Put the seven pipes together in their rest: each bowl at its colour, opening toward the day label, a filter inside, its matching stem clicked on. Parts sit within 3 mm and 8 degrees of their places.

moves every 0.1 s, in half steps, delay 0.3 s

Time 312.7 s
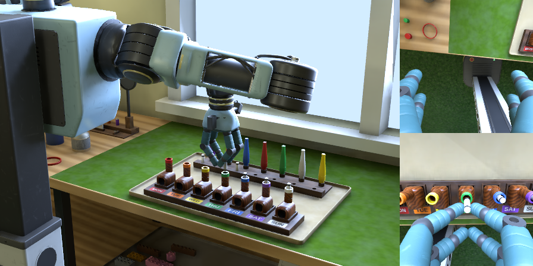C519 R508632573500600499584499446005t519491631i519512631m481509629r481495629e536567503 L406588616500600500589500454112t519566631i519434631m481434631r481566631e332549627

R498522499
R498518499
hold
hold
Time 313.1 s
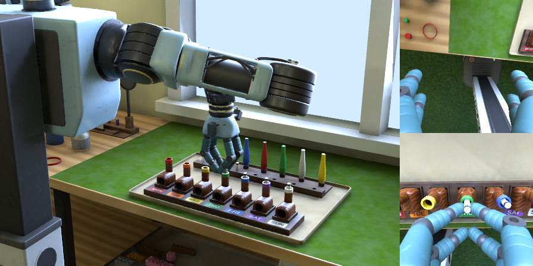C519 R508636573500600499584499446005t519491631i519512631m481509629r481495629e536569503 L406588616500600500589500454112t519566631i519434631m481434631r481566631e332549627

hold
hold
Rt500502499i500496499m500499500r500501500
R500494500t500499500i500499500m500499500r500499500
R501484503t500498500i500502500m500502500r500498500
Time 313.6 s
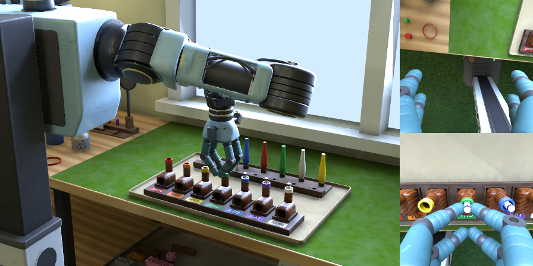C519 R508638573500600499584499446005t519491631i519512631m481509629r481495629e535569504 L406588616500600500589500454112t519566631i519434631m481434631r481566631e332549627

R504474512t500496500i500504500m500504500r500496500
R513468542t500489500i500511500m500511501r500488501
R523470575t500489500r500487501
R527486609t500492500i500506500r500488501
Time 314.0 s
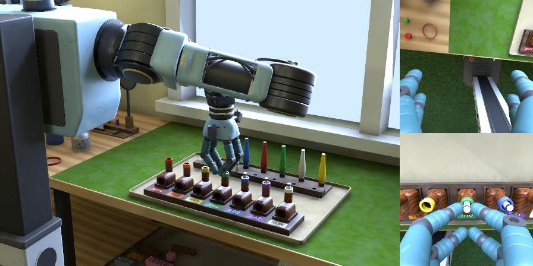C519 R508637573500600499584499446007t519489632i519513631m481510630r481494629e536569504 L406588616500600500589500454112t519566631i519434631m481434631r481566631e332549627

R526508627
R523536632503500499500m500502501e476534616
R522556627m500502500
R524562609r500499500
